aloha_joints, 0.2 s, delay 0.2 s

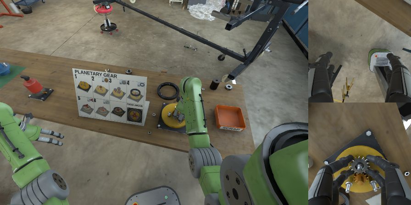R joints 10 -14 59 64 124 143 -7, 479 -269 65, -1 0 -100, -52 85 0, 29, tips 19 -22 146, 18 23 146, -18 20 145, -18 -20 145. L joints 32 -10 77 44 57 -145 115, 451 431 128, 0 0 -100, 0 -100 0, 126, tips 18 74 147, 18 -74 147, -18 -74 147, -18 74 147. Torso joints 776. Base. Head -13 53. Camera 106 -17 755, 59 -14 -80, -23 -97 0
[0.564, -0.174, 1.340, 0.775, 1.002, -2.522, 2.008, 1.00, 0.018, 0.074, 0.147, 0.018, -0.074, 0.147, -0.018, -0.074, 0.147, -0.018, 0.074, 0.147, 0.177, -0.240, 1.038, 1.120, 2.164, 2.487, -0.128, 0.23, 0.019, -0.022, 0.146, 0.018, 0.023, 0.146, -0.018, 0.020, 0.145, -0.018, -0.020, 0.145, 0.776, 0.000, 0.000, 0.000, -0.230, 0.920]

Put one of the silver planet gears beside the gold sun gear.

[0.563, -0.173, 1.339, 0.774, 1.002, -2.522, 2.009, 1.00, 0.018, 0.074, 0.147, 0.018, -0.074, 0.147, -0.018, -0.074, 0.147, -0.018, 0.074, 0.147, 0.177, -0.234, 1.015, 1.129, 2.181, 2.465, -0.111, 0.08, 0.019, -0.019, 0.145, 0.019, 0.018, 0.144, -0.018, 0.016, 0.144, -0.018, -0.016, 0.144, 0.776, 0.000, 0.000, 0.000, -0.230, 0.919]
